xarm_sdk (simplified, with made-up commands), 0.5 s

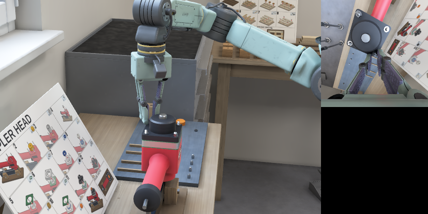R 731 105 200, 0 0 -100, 98 17 0, 15. Base. Camera 843 1219 628, -11 -93 -34, -99 11 3
arm.set_servo_cartesian([731.0, 105.4, 200.2, 179.8, -0.2, 100.0])
arm.set_gripper_position(103)
base.move(0.0, 0.0, 0.0)

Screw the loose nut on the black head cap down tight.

arm.set_servo_cartesian([731.8, 105.5, 200.5, 179.8, -0.3, 106.3])
arm.set_gripper_position(54)
base.move(0.1, 0.0, 0.0)
